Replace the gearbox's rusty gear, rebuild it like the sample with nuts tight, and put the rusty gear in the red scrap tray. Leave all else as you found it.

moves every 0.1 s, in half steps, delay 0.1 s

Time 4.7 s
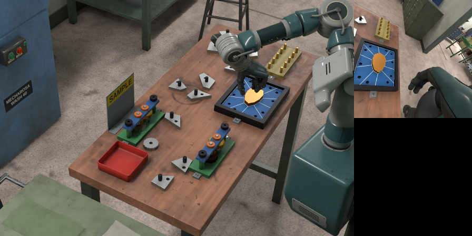C541 R561788626500600500591500542033t515523624i523571625m506571625r490540566l478539559e617723628

R486524476500598500500e468516503
R487522474500598500500
R485522473499600497500
R484520475499600497500
R486522476501600498500
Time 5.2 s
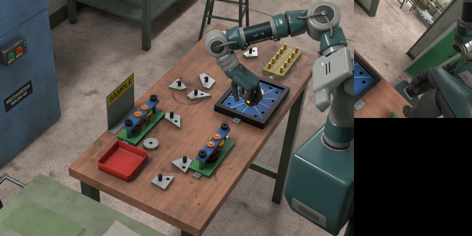C541 R557794621501600500591499458033t515523625i524571626m506571625r490540566l478539559e610725628

R487522474500598500500e540534527
R487522474500598500500e556550534
R486522476500598500500e567558536
R486522476500600500500e574550528
R487520474500598500500
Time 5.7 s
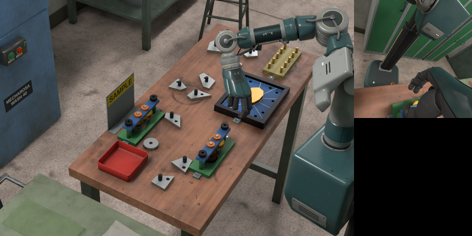C541 R554800615501600500528499404033t515523625i524571626m506571625r490540566l478539559e620734635

R487520474502592501500e574520508
R488518477502582501500e568526506
R489512482502566501500e554528506
R494508487500546500500
R496504491500528500500
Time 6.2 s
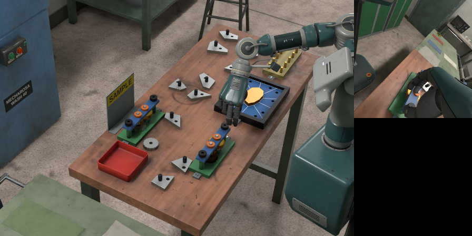C541 R551804611500600500458500409033t515523625i524571626m506571625r490540566l478539559e636741637

R498502492
R500500496501504503500
hold
hold
hold
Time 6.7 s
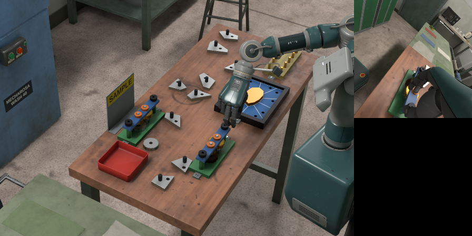C541 R550805610499600499450499413033t515523625i524571626m506571625r490540566l478539559e639742637

hold
R500500496
R501498494
hold
hold
R499500497
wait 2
B507500501
